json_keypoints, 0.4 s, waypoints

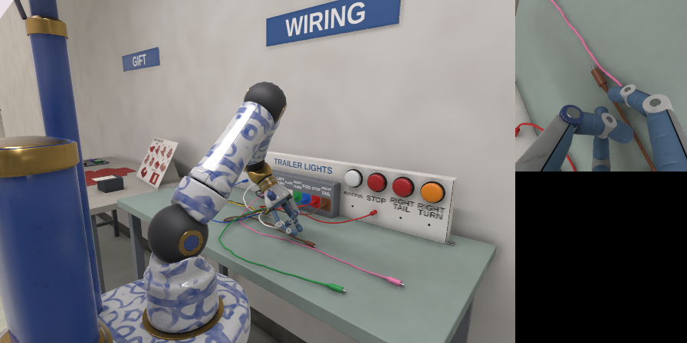R 491 -6 47, 3 -67 -74, -2 74 -67, 24, tips 0 26 111, 15 9 147, -15 9 146. Base. Camera -279 -465 426, 76 61 -22, 62 -78 -1
{"arm": {"points": [488.1, 74.5, 136.1, 491.8, -22.5, 62.2, 491.1, 10.4, 32.3], "thumb": [0.0, 25.8, 110.6], "index": [15.1, 8.8, 146.5], "middle": [-15.0, 8.7, 146.1]}, "base": [0.0, 0.0, 0.000]}

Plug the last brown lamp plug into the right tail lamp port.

{"arm": {"points": [520.5, 51.9, 117.0, 499.0, -42.5, 42.6, 506.9, -9.7, 12.5], "thumb": [0.0, 25.7, 110.6], "index": [14.9, 8.8, 146.5], "middle": [-15.4, 9.1, 146.2]}, "base": [0.1, 0.0, 0.000]}
